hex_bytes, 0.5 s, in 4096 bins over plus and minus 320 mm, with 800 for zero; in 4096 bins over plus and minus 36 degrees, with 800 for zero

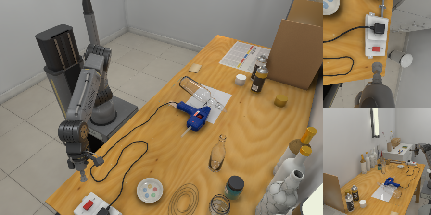R -280 744 426, 4 94 -35, -24 -33 -92, 40. Base. Camera 902, 0 67 74, 100 0 0

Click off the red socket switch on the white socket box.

done
